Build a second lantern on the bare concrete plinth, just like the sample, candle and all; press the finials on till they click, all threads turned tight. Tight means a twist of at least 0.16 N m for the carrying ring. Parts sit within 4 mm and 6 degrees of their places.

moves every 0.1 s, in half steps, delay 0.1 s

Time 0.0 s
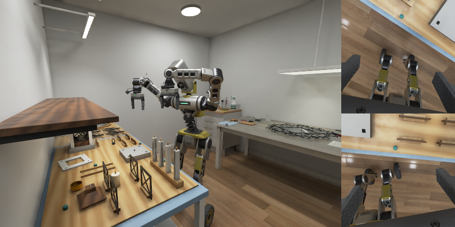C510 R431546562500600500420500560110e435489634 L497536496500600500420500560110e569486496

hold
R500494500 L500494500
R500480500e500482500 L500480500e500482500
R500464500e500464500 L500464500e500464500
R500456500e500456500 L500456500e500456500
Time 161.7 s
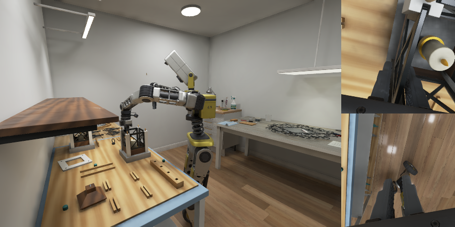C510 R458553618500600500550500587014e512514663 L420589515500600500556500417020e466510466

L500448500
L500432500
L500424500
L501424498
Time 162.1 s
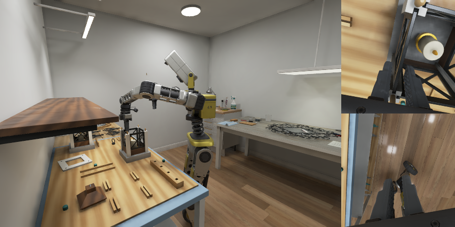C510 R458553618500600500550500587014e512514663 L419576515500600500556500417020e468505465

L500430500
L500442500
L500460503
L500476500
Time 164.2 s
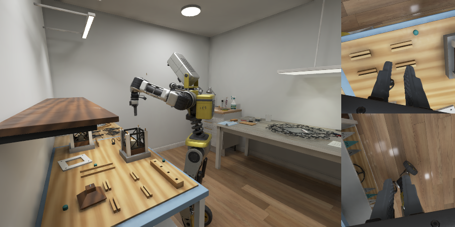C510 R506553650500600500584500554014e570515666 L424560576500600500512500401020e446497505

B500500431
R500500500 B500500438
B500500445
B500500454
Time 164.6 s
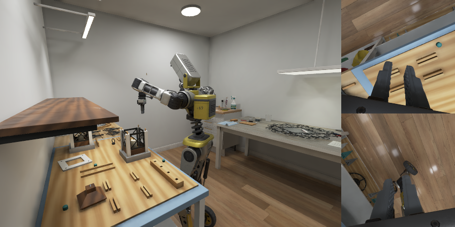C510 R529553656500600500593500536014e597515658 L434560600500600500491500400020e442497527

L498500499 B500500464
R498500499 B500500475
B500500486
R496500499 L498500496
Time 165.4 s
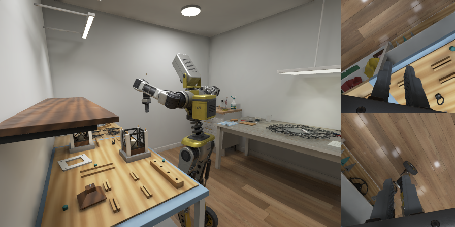C510 R541553657500600500597500526014e611514651 L441560611500600500481500402020e441497539

L491506486502502501500
L479512469503504502505
L461522443504508505500
L446530422505510506503
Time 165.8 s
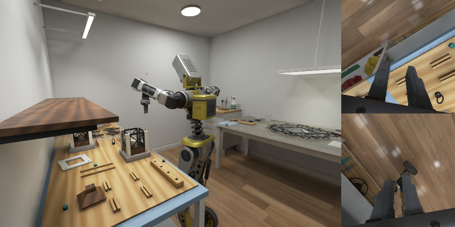C510 R541553657500600500597500526014e611514651 L438562606499600502479501402025e439497535

L438536410507512508500
L436538406508514509504
L437538404507514510500
L437536404506512509503e487516398
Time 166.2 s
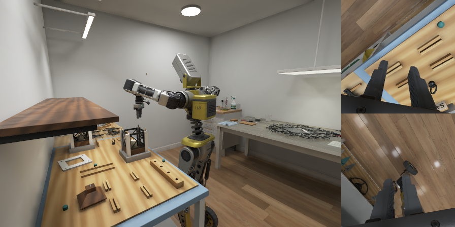C510 R541553657500600500597500526014e611514651 L424570586493599508469505405032e431499515

L435536403506512509500
L434538405507512510503
L437538404506512509500
L437538404506514509504e513552404
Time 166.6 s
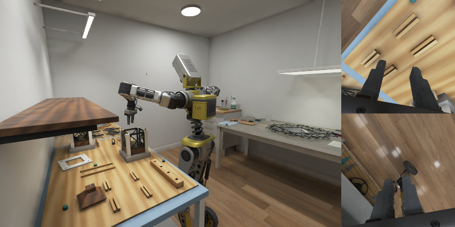C510 R541553657500600500597500526014e611514651 L410578565486598514460507409038e430505492

L435538403504514511500e520552407
L435538403506512512503
L436536406506512512500
L434536405504512511504
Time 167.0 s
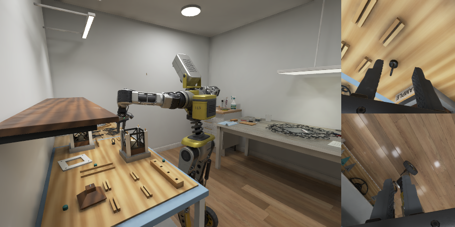C510 R541553657500600500597500526014e611514651 L396587544480596520450508414045e434515471

L434536405504512511500
L435536403506512512503
L435536403505512514500
L435536403503512512504
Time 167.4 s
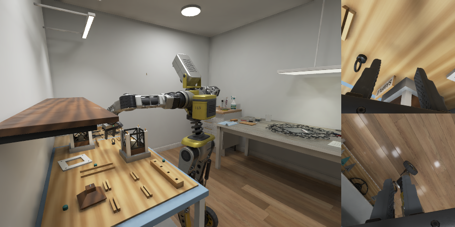C510 R541553657500600500597500526014e611514651 L381595523474593526442507419052e441522459

L436536406503512512500
L436536406505512514503
L437536407505512514500
L441534412503510512500
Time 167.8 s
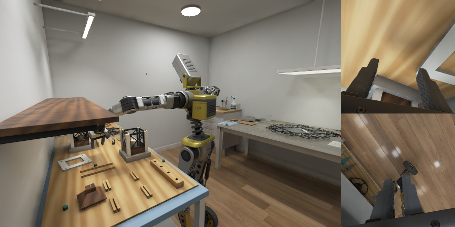C510 R541553657500600500597500526014e611514651 L367603502468589532435504424059e444525455

L450532434502508511500
L460532460501506508500
L475528483
L486522502
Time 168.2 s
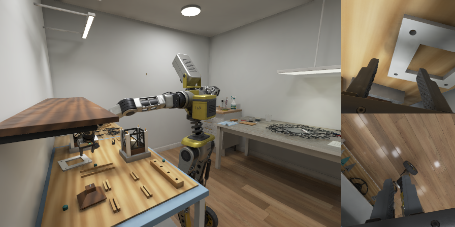C510 R541553657500600500597500526014e611514651 L357610489464587535431500428059e440528460

L495514506
hold
hold
hold
hold
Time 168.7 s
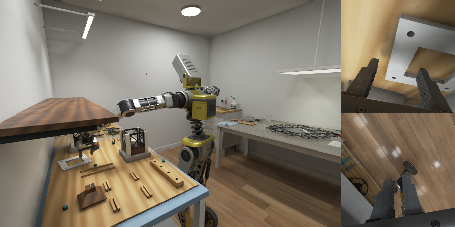C510 R541553657500600500597500526014e611514651 L356612490464587535430500428059e438529463

L496506502500502500500
L492514504
L488524509
L487528510
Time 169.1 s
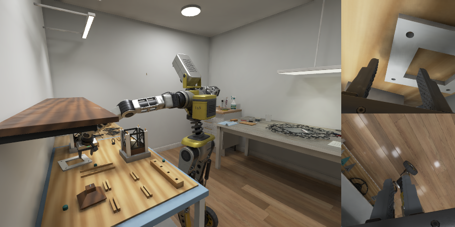C510 R541553657500600500597500526014e611514651 L355614491465587535430500429059e437531464

L491524508
L494514505
L496506502
hold
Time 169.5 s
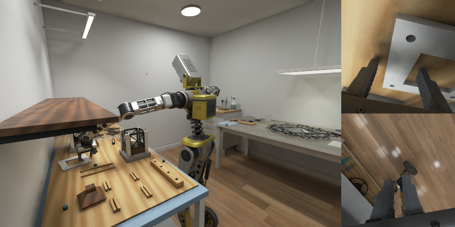C510 R541553657500600500597500526014e611514651 L353619492465587535430500429059e435535470

hold
L500498500500500500460
L500498500500500500460
L500500500500500500460
L500500500500500500490
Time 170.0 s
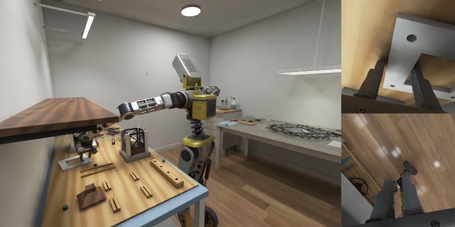C510 R541553657500600500597500526014e611514651 L353619492465587535430500429035e435535470

L500500500500500500490
L500500500500500500490
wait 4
L500484500
L503466500500498500500
L518448509498490496500
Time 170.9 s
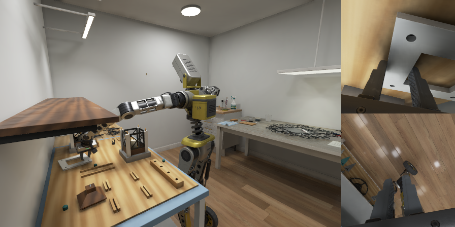C510 R541553657500600500597500526014e611514651 L353616492464587535430500429034e435534469

L534436521496482495500
L547434531496474495500
L555440537498470493500
L558440539499468492500
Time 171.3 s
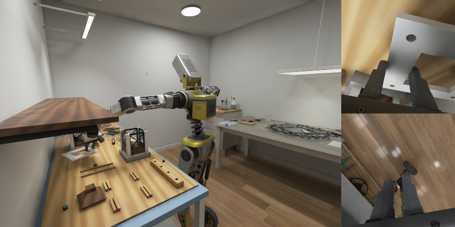C510 R541553657500600500597500526014e611514651 L361603497463589528442501419034e441525458

L563432540498462493500
L565420540496460495500
L561412536495462496500
L557408531498466496500
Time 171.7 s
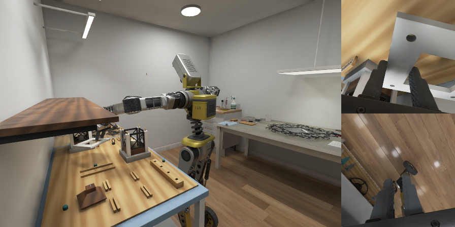C510 R541553657500600500597500526014e611514651 L375587506460591515467501406034e449525450

L551404526498470496500
L549400522497472498500
L550400520497472498500
L554410518498470499500
